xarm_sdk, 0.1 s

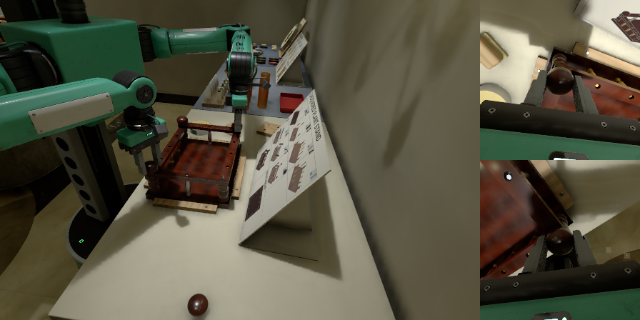R 446 -212 110, 0 0 -100, -20 -98 0, 38. L 566 111 110, 0 0 -100, 43 -91 0, 38. Base. Camera 844 -610 514, -28 76 -58, 93 37 5
right.set_servo_cartesian([445.8, -211.8, 109.7, -179.9, -0.1, -11.5])
right.set_gripper_position(295)
left.set_servo_cartesian([565.7, 111.5, 110.3, 179.8, 0.1, 25.2])
left.set_gripper_position(296)
base.move(0.0, 0.0, 0.0)

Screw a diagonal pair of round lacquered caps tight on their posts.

right.set_servo_cartesian([444.0, -212.2, 109.8, -179.9, 0.1, -39.2])
right.set_gripper_position(219)
left.set_servo_cartesian([566.2, 111.7, 109.4, 179.8, 0.2, -2.6])
left.set_gripper_position(221)
base.move(-0.1, 0.1, 0.0)
